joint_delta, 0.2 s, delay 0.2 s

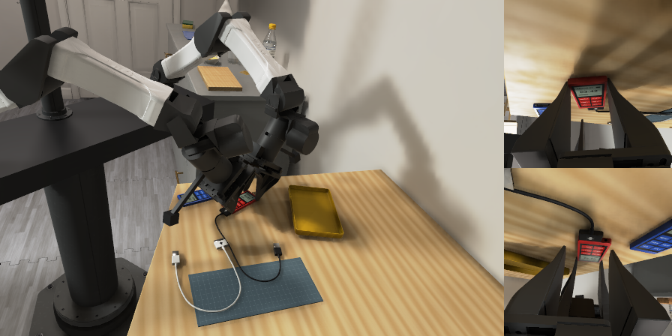R joints 33 60 51 40 62 -42, 520 66 33, 10 63 -77, -99 14 -1, 46. L joints 9 54 63 62 56 -89, 527 170 14, -7 -55 -83, 99 -13 0, 39. Camera 873 -416 526, -44 72 -54, 80 59 13

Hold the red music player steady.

R500507498500500499495 L500500500500500500490
